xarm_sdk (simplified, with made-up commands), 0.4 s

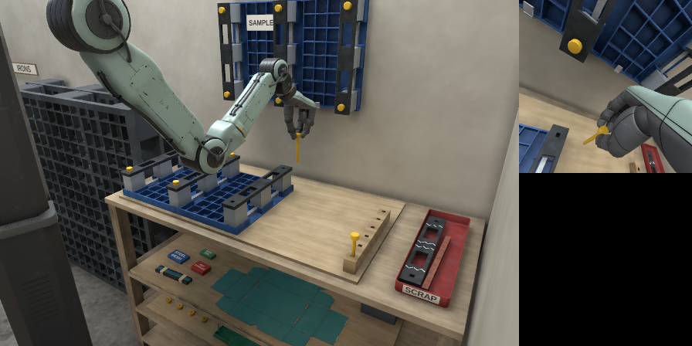R 718 155 1062, 2 -1 -100, 99 10 2, 12, tips 19 38 148, 31 68 150, 9 69 150, -13 51 68. Base. Camera -75 -790 1447, 51 76 -40, 83 -56 -3
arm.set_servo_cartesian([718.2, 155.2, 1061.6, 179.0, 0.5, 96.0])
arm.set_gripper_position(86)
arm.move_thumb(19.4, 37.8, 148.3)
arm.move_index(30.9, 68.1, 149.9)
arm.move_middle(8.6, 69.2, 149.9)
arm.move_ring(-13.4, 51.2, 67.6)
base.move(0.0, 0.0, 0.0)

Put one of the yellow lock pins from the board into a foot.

arm.set_servo_cartesian([707.2, 221.1, 1048.2, 179.0, -0.3, 100.9])
arm.set_gripper_position(0)
arm.move_thumb(21.4, 57.8, 142.3)
arm.move_index(28.8, 58.4, 146.1)
arm.move_middle(7.8, 59.7, 145.9)
arm.move_ring(-13.4, 50.5, 68.1)
base.move(0.1, 0.0, 0.0)
